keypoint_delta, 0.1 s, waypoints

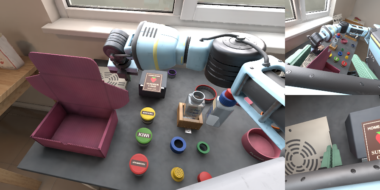R -65 411 461, 6 94 33, 99 -1 -16, 3. L -296 64 234, 92 32 24, 25 0 -97, 110. Base. Head -14 49. Camera 1283, 0 75 66, 100 0 0

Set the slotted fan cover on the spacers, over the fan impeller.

R505470499502500499493501501 L501500501499501497502500497 B500500500 E499499
